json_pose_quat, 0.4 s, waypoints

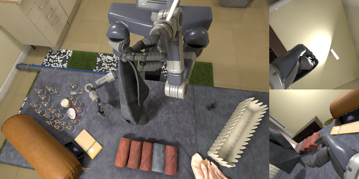R 441 -272 146, 20 96 -20, 98 -21 -1, 50, tips 15 2 124, 15 91 125, 7 43 74, -10 41 66, -22 39 60. L 467 -47 872, 55 -79 27, -82 -57 0, 0, tips 11 -46 123, 21 -47 124, 6 -45 63, -10 -43 56, -22 -42 51. Camera 653 18 1135, -38 -13 -92, -16 99 -7
{"right": {"position": [0.441, -0.272, 0.146], "rotation": [0.400, -0.605, -0.484, -0.489], "gripper": 0.050, "thumb": [0.015, 0.002, 0.124], "index": [0.015, 0.091, 0.125], "middle": [0.007, 0.043, 0.074], "ring": [-0.010, 0.041, 0.066], "little": [-0.022, 0.039, 0.060]}, "left": {"position": [0.467, -0.047, 0.872], "rotation": [0.369, 0.535, -0.277, 0.708], "gripper": 0.000, "thumb": [0.011, -0.046, 0.123], "index": [0.021, -0.047, 0.124], "middle": [0.006, -0.045, 0.063], "ring": [-0.010, -0.043, 0.056], "little": [-0.022, -0.042, 0.051]}}

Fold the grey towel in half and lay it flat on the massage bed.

{"right": {"position": [0.444, -0.217, 0.131], "rotation": [0.458, -0.543, -0.500, -0.495], "thumb": [0.015, 0.003, 0.124], "little": [-0.021, 0.039, 0.059]}, "left": {"position": [0.467, -0.047, 0.873], "rotation": [0.369, 0.534, -0.277, 0.708], "thumb": [0.016, -0.058, 0.119], "index": [0.019, -0.035, 0.119], "ring": [-0.011, -0.043, 0.056], "little": [-0.021, -0.041, 0.051]}}
